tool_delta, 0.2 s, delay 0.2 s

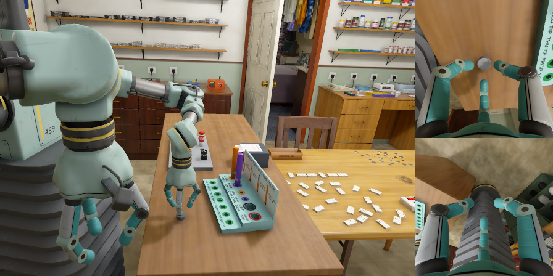R -136 290 321, 1 100 0, -99 1 -16, 43, tips 0 -29 147, 26 15 147, -25 15 146. L -61 547 760, 0 100 0, 88 0 47, 43, tips 0 29 147, 25 -15 146, -26 -14 147. Base. Camera 592, 2 37 93, 100 -4 0

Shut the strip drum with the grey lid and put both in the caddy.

R499500500500500500501t500500500i500500500m500500500 L498499512500499500499t500500499i500500500m499500500 B500500500
